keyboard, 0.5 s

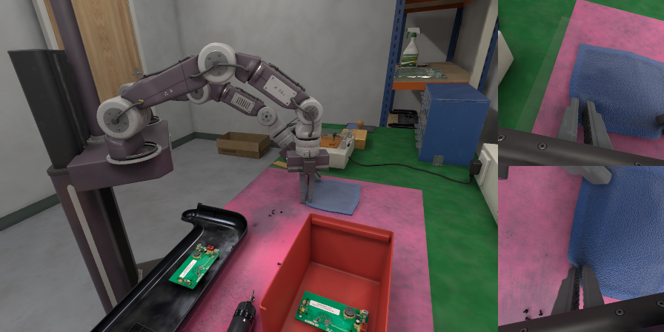R 145 417 686, 0 100 0, 100 0 -4, 8. L 201 413 812, 58 75 -31, -48 0 -88, 10. Camera 1189, -3 40 91, 100 6 0

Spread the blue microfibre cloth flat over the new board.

R> d1 w3 x3 L> a3 s6 x5
